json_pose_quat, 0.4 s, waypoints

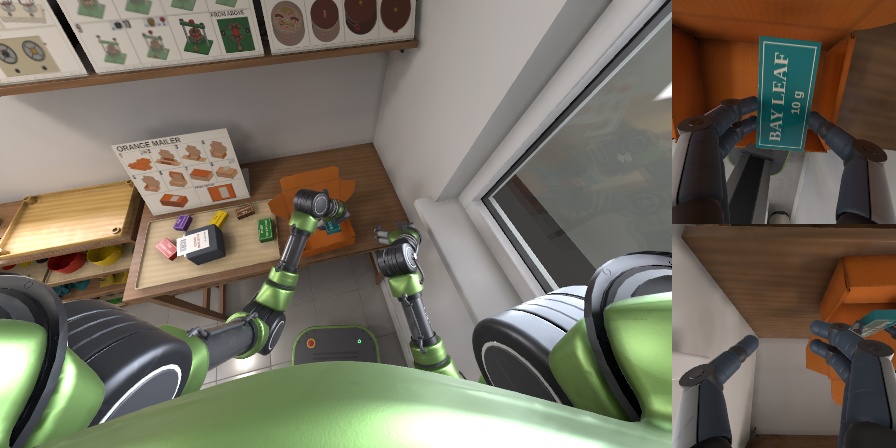R 465 -198 992, 70 13 -70, -26 96 -8, 55, tips 0 -37 145, 12 35 146, -12 35 147. L 526 -2 935, 20 6 -98, 25 -97 -1, 47, tips 0 32 144, 12 -33 146, -12 -33 146. Base. Head -2 60. Camera 99 -3 1665, 50 -2 -87, -3 -100 0
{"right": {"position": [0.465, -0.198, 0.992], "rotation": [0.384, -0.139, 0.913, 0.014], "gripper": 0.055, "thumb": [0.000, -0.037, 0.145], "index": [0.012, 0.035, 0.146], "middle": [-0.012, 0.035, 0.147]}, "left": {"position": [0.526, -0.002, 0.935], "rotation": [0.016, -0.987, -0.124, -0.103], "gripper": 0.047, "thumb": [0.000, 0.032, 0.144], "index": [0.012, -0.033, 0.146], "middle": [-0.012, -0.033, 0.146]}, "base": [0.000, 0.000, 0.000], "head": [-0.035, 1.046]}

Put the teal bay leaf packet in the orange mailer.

{"right": {"middle": [-0.012, 0.036, 0.147]}, "left": {"position": [0.526, -0.001, 0.903], "rotation": [0.015, -0.987, -0.124, -0.103], "gripper": 0.032, "thumb": [0.000, 0.007, 0.135], "index": [0.012, -0.009, 0.140], "middle": [-0.012, -0.009, 0.140]}, "head": [-0.037, 1.044]}
